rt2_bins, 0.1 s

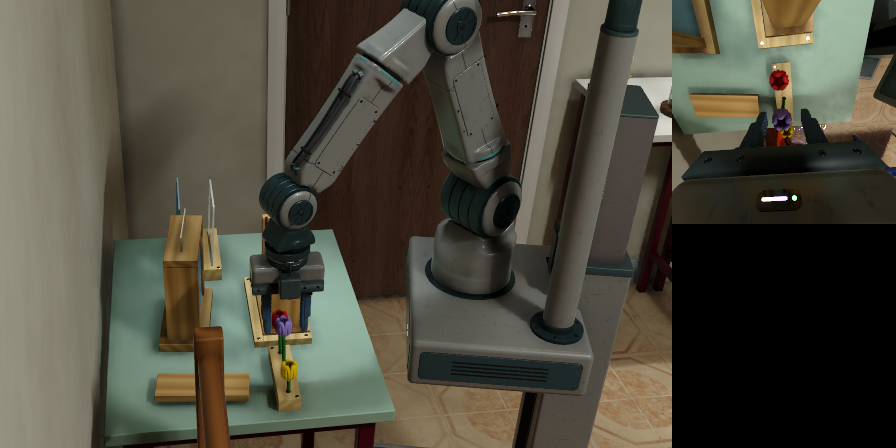R 376 243 121, 0 0 -100, -97 -24 0, 48. Camera 264 1414 993, 3 -86 -50, -100 -6 5

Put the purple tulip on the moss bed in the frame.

0 128 128 128 128 128 128 235
